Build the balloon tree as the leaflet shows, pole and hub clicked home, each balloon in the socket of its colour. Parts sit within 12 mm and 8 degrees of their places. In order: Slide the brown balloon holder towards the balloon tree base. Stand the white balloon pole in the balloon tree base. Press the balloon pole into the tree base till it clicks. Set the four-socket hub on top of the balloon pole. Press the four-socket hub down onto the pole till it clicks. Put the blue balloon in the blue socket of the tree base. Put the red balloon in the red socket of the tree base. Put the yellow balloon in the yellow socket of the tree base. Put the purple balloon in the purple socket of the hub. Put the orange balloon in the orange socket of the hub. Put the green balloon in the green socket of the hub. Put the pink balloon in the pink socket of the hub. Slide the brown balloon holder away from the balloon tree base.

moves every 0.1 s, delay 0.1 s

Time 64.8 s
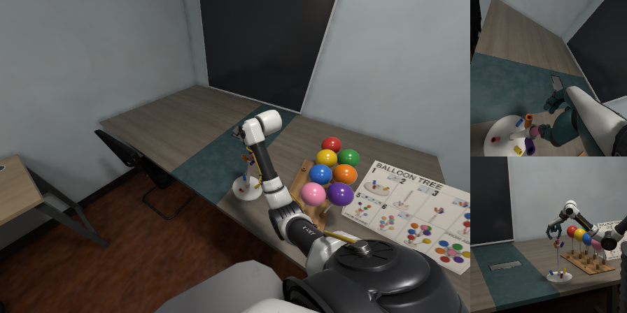C543 R515617387500600501472500596030t514526623i524570625m506570625r490541566l479539559e540619306

R499520500t501494502
R499518499
R499514499t500494502
R499510499
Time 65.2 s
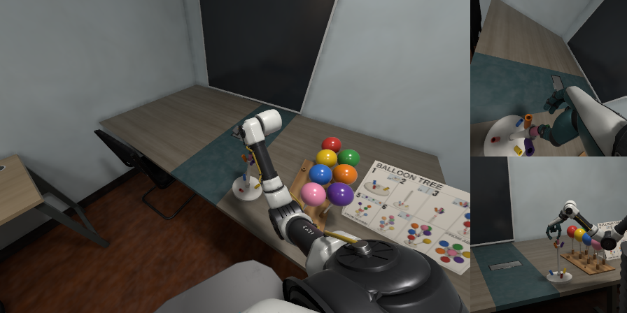C543 R515617387500600500472500596030t516525624i524570625m506570625r490541566l479539559e540619306

R499505499t500493502
R499502499
R499500498
R499497497
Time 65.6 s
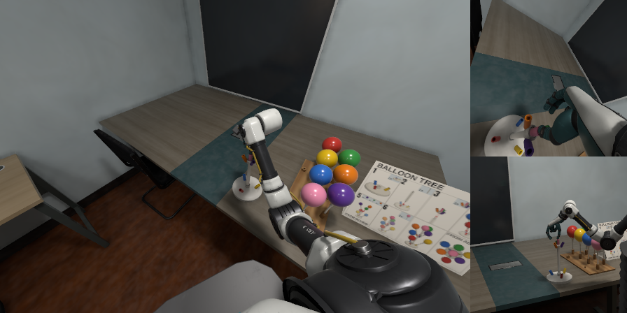C544 R515617386500600499472501596032t516524625i524570625m506570625r490541566l479539559e540619305

R499492497
R502488496502501500500
R508486494503504500500
R515492491503507498500t500501499
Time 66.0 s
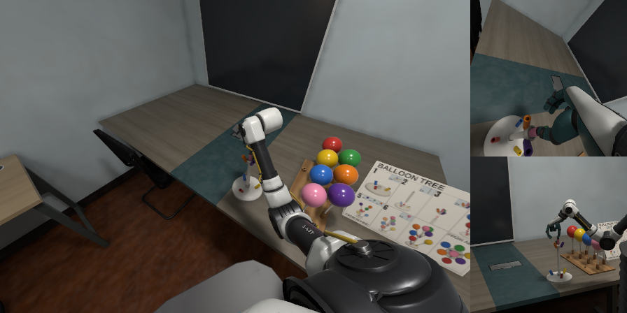C544 R515616385500600500472500596034t516522626i524570625m506570625r490541566l479539559e539618304

R524498488505511497500t500504499
R531502485506514495500
R534503484507516495500
R533503485508517495500
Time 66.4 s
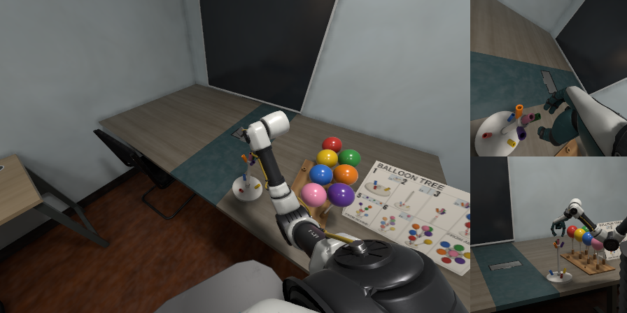C544 R525614381504600507486494599033t516522625i524570625m506570625r490541566l479539559e546622300

R532503485508517495500
R531502486507517495500
R529501488507518494500
R527500489507518494500
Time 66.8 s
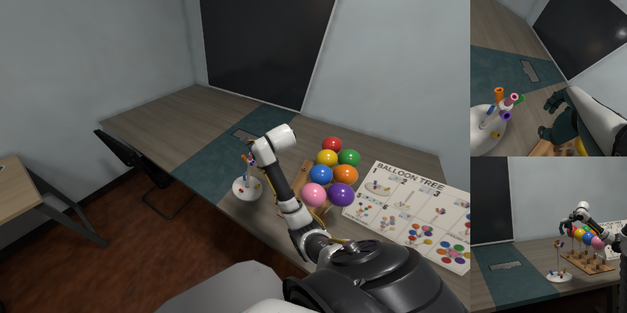C544 R537616377512598515506484599033t516522625i524570625m506570625r490541566l479539559e555626291

R525500489507517495500
R525501490507517495500
R525502491507518494500
R523502491507518494500
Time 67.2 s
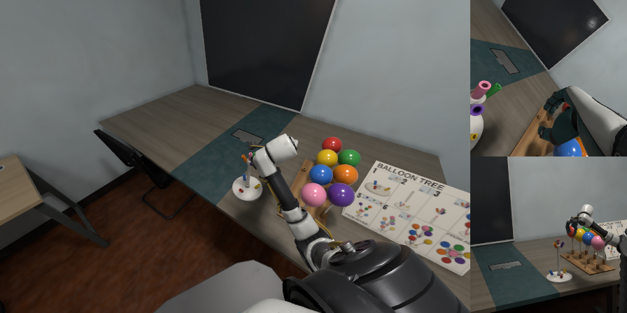C544 R551616372525595521532472590033t516522625i524570625m506570625r490541566l479539559e559628285

R523503490507518494500
R523503490507517495500
R524502490506517495500
R525502489506518494500
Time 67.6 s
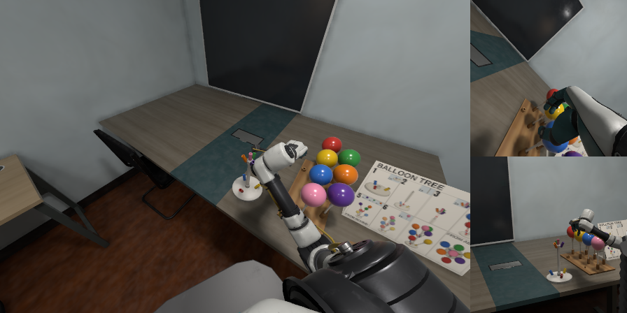C544 R561618369537590522551460577033t516522625i524570625m506570625r490541566l479539559e560629281

R526501489506518494500
R526501489507517495500
R526501489506517495500
R524502490505515495500
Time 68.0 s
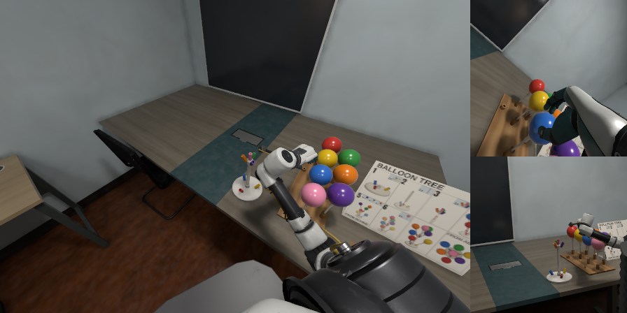C544 R573618365549585520564450558033t516522625i524570625m506570625r490541566l479539559e565628278

R519504493504510497500
R513506496502506498500
R508506499501503499500
R503504500
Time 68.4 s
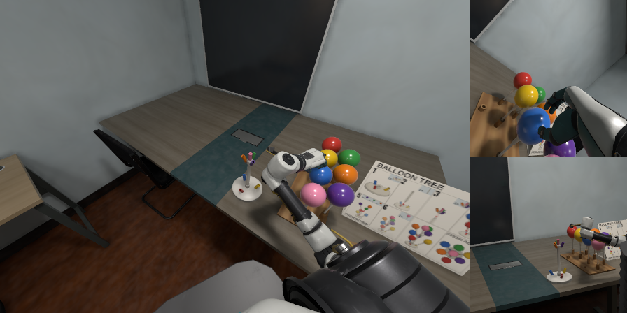C544 R582621362556582516570444544033t516522625i524570625m506570625r490541566l479539559e570626277

hold
R499499500
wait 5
R499498500
hold
hold
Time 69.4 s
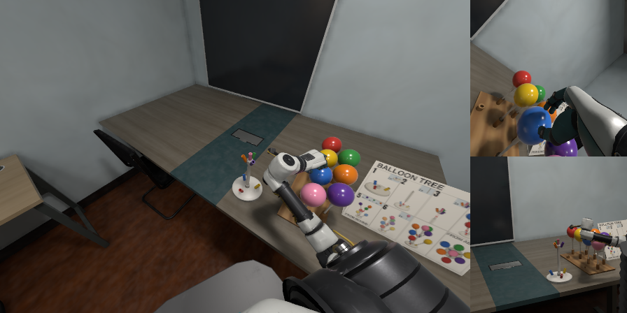C544 R583622362556581516570443543033t516522625i524570625m506570625r490541566l479539559e571626277

hold
Rt499498500i500504501m500502501r500499501
Rt499489501i500514503m500509502r500497508l501499503
Rt499476501i499524502m499522502r499506534l501498520
Rt500471499i497525499m498528501r497539553l498518544
Rt501477497i498520496m498526498r498558545l493554542
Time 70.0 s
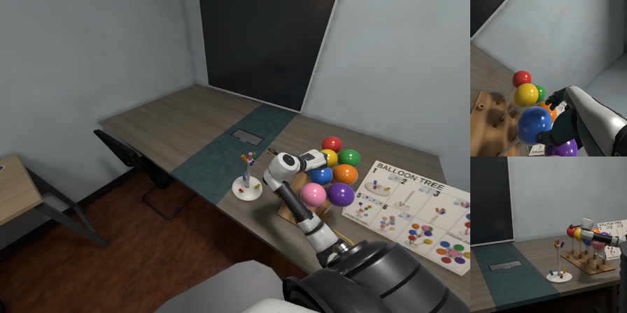C544 R583622362556581516570443543068t514505627i523590628m506586627r489540590l480536573e571626277

Rr499552520l491564520
Rr499530502l495545498
Rr500516497l500516494
R499499500l501506497
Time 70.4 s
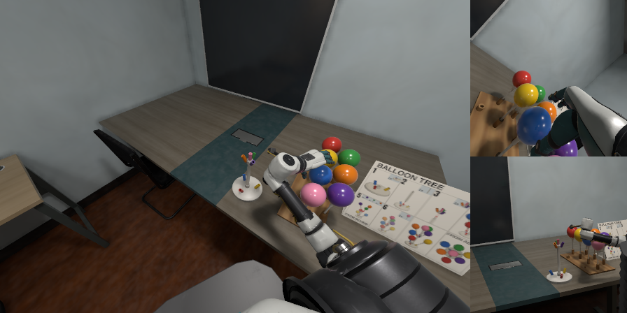C544 R583622362556581516570443543096t515488623i521602625m504606625r488601623l471601604e571626277

R501502500r500504499
R503505501
R509512502
R514518503
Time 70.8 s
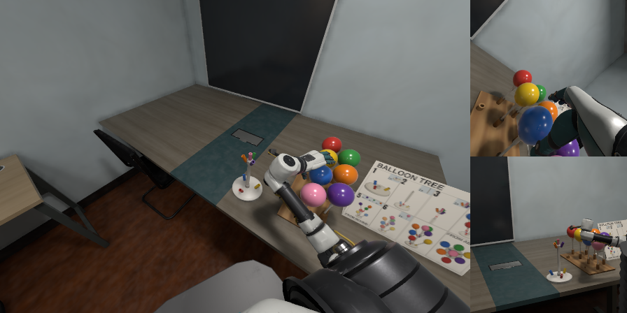C544 R584624362556581516570443543096t516488623i521602625m504606625r488607622l472603603e572626276

R516522503499500500500
R515521503
R512518503
R510515503t499506501i500499500m500496500r500497500l500497502
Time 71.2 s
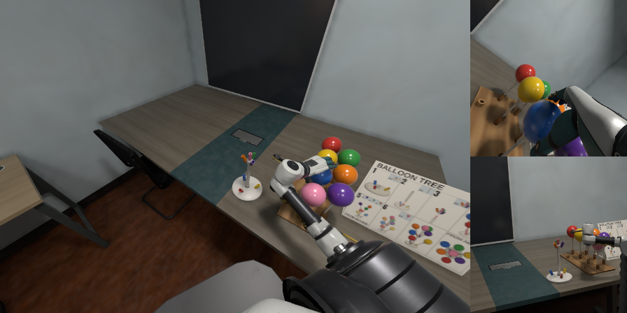C544 R590632364556581515570444544096t516488623i521602625m504606625r488607622l472603603e577624274

R508511502t499509501i500492500m500488500r500488500l500496502
R506508501t500508501i500496500l500496502
R503506500t500506500i500503499m500495500r500496500
R501503500t500503501i500502500m500501500r500498500l500496502
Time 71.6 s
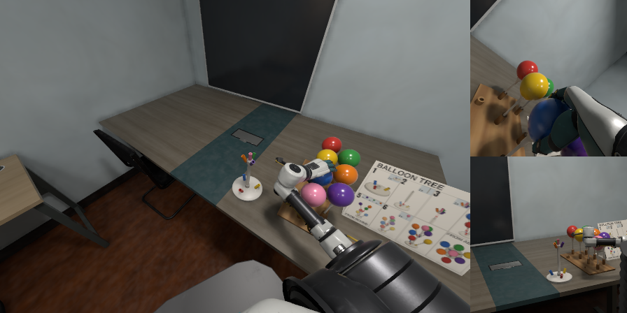C544 R594638365556581515570444544087t515496624i521598625m504597625r488596622l472599605e579623273

Rt500507501i499495501m500500501
Rt500510502i499489503m500498501
Ri499492502m500497500
Rt500510501i500491502m500497500r500498500l500499500
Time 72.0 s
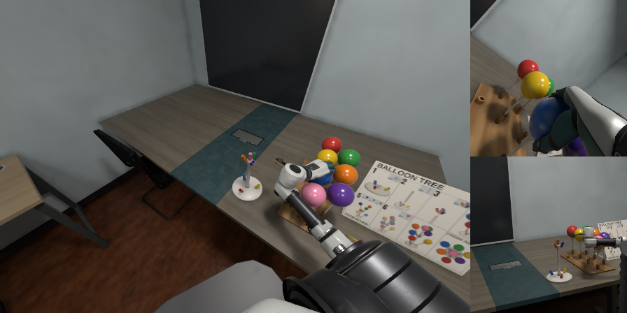C544 R594638365556582515570444544086t515498625i521600626m504597626r488595622l472595607e579623273

Ri500494501
R499494500t499508501m500499500
R499488499t499505501i499499500
R499479499
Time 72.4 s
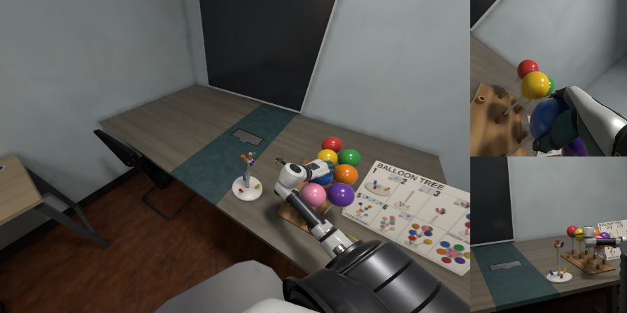C544 R594638365556582515570444544083t515499625i522596626m504596626r487595622l472594607e579623273

R499473499t499504500
R498472501m500499500
R495477503500499499500t500503500i499499500
R486484508498496500500
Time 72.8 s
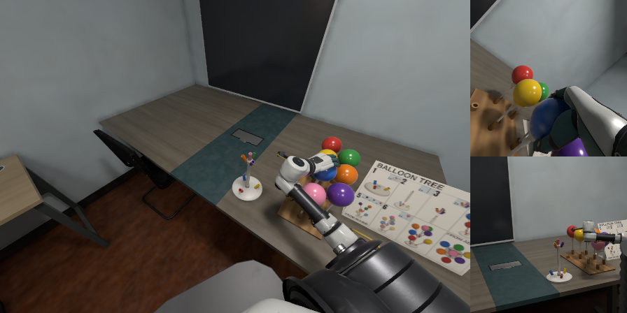C544 R594628365556582515570444544083t514498625i521597626m504596626r487595622l472594607e583620275

R476491514496493501500l500500501
R465495521495490501500
R457498526494487502500r501499500
R453499528492485502500
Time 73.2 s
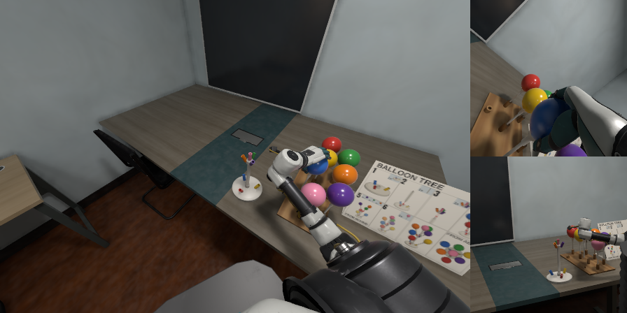C544 R583625372553583517565447554083t515498625i521597626m504596626r487594622l472594607e574624280

R453500529492484503500
R456500527492483503500
R459500526492483503500
R462500524493482503500
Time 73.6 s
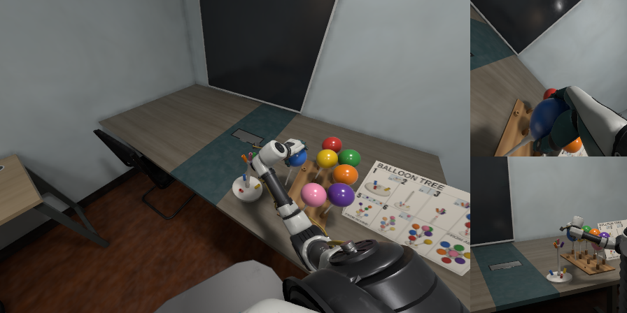C544 R565625384546587518552457574083t515498625i521597626m504596626r488595622l472594607e555627287

R464501523493482503500
R465502522493482503500
R465502522493483503500
R465502522494483503500
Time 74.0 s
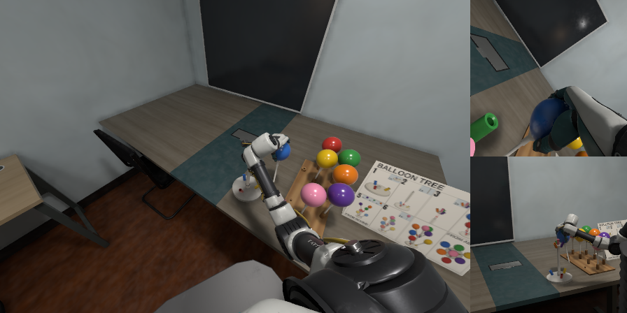C544 R549627394538591518533468589083t515498625i521597626m504596626r488594622l472594607e544626293

R464501522494482503500
R462501522494482504500
R461499523494482504500r500499500
R459498523495482504500
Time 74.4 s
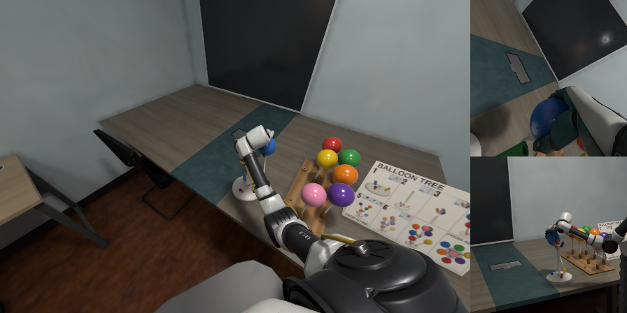C544 R534629403529594518511478597083t515498625i521597626m504596626r488594622l472594607e536622300

R457496522495482503500
R455495521495482503500
R454494520495482503500
R458494518495484503500
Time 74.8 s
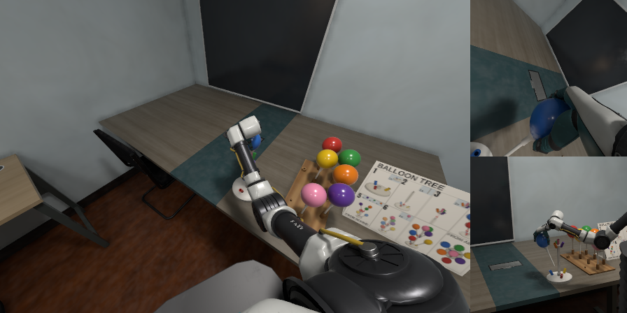C544 R516628413521596517486486598083t515498625i521597626m504596626r487594622l472594607e526614308

R465495514496487503500
R477499507498492502500
R489505499499496501500
R497507496
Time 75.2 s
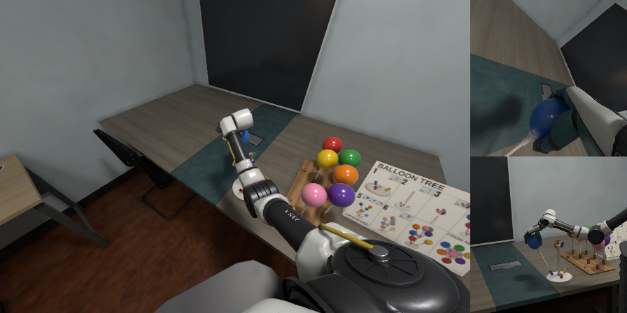C544 R503628418516598514471491595083t515498625i521597626m504596626r487594622l472594607e519606314

R500505495
R500502497
R500500498
hold
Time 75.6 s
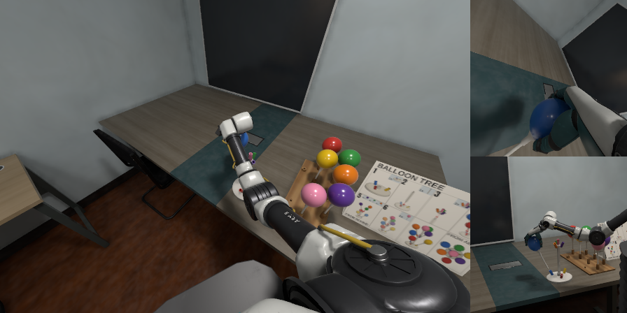C544 R503630417515598514470491595083t515498625i521597626m504596626r488594622l472594607e519607313

R500498498
hold
Ri500499500
hold
hold
hold
R500498498i500499500l500499500
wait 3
R499499496500499499500
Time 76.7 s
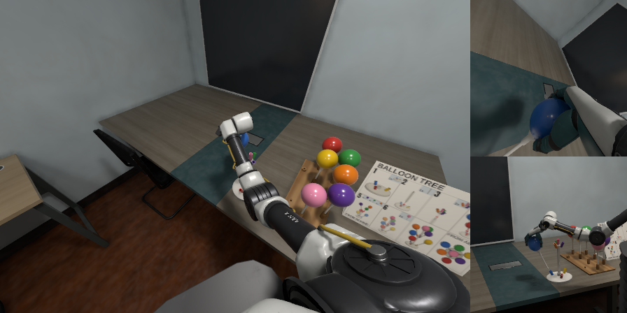C544 R503630417515598514470491595083t515499625i521597626m504596626r488594622l472593607e520607313

R498500493500498498500
R498502492500498498500
R498503494501499498500
R500504496
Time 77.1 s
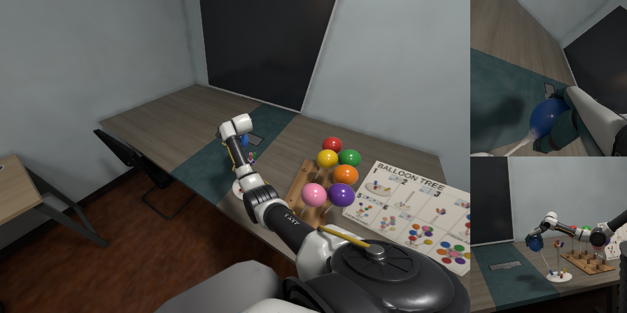C544 R503631415517597514468492594083t515499625i521597626m504596626r488594622l472593607e520609311

R501504498
R502505499
R501505498
R501505496
